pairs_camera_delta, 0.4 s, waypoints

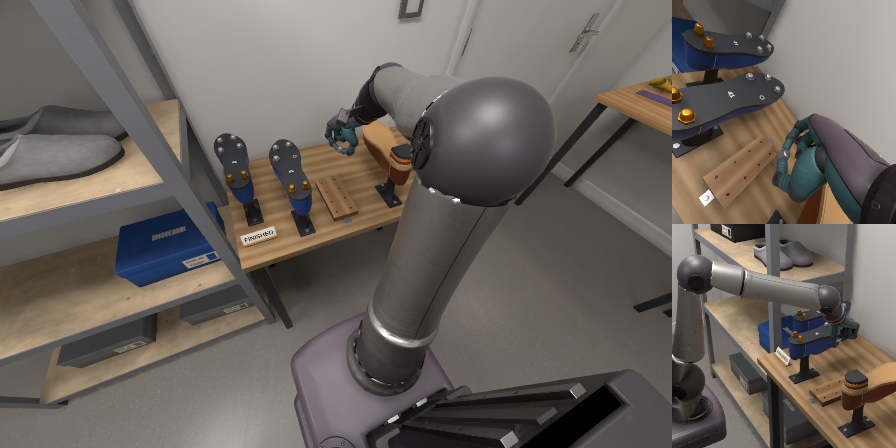R 13 -201 692, 0 61 80, -71 -56 43, 5, tips 18 32 106, 19 60 108, 7 45 63, -10 42 56, -22 41 51. Base. Camera 626, 0 -61 -79

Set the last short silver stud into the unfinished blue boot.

position x=-103 y=-21 z=-1 rotation rx=+0.0 ry=-0.7 rz=-1.1 grip=-5 thumb thumb_x=+1 thumb_y=+8 thumb_z=-3 index index_x=+1 index_y=-9 index_z=-4 middle middle_x=+0 middle_y=+0 middle_z=+0 ring ring_x=+0 ring_y=+2 ring_z=-1 little little_x=+1 little_y=+0 little_z=+1 | base forward=+0 left=+0 turn_left=+0.0
